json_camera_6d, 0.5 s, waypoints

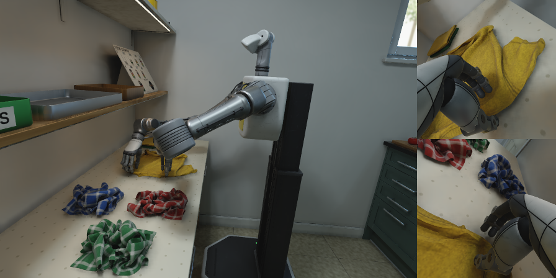R -384 150 1189, -8 97 23, -25 20 -95, 42, tips 14 22 134, 25 80 135, 6 79 135, -11 80 131. L -209 164 1180, -8 95 30, 10 30 -95, 42, tips 14 -22 134, 25 -80 135, 7 -79 136, -11 -80 132. Base. Camera 1313, 7 -96 -26
{"right": {"position": [-0.384, 0.150, 1.189], "rotation": [0.966, 0.130, -0.223, -0.246, 0.203, -0.948], "gripper": 0.042, "thumb": [0.014, 0.022, 0.134], "index": [0.025, 0.080, 0.135], "middle": [0.006, 0.079, 0.135], "ring": [-0.011, 0.080, 0.131]}, "left": {"position": [-0.209, 0.164, 1.180], "rotation": [0.992, 0.044, 0.116, 0.098, 0.302, -0.948], "gripper": 0.042, "thumb": [0.014, -0.022, 0.134], "index": [0.025, -0.080, 0.135], "middle": [0.007, -0.079, 0.136], "ring": [-0.011, -0.080, 0.132]}, "base": [0.000, 0.000, 0.000]}

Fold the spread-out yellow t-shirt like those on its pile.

{"right": {"position": [-0.384, 0.163, 1.193], "rotation": [0.966, 0.130, -0.224, -0.247, 0.203, -0.948], "gripper": 0.042, "thumb": [0.014, 0.022, 0.134], "index": [0.025, 0.080, 0.135], "middle": [0.006, 0.080, 0.135], "ring": [-0.011, 0.080, 0.131]}, "left": {"position": [-0.210, 0.177, 1.185], "rotation": [0.992, 0.045, 0.116, 0.097, 0.303, -0.948], "gripper": 0.041, "thumb": [0.014, -0.022, 0.134], "index": [0.025, -0.080, 0.135], "middle": [0.007, -0.079, 0.135], "ring": [-0.011, -0.080, 0.131]}, "base": [0.000, 0.000, 0.000]}
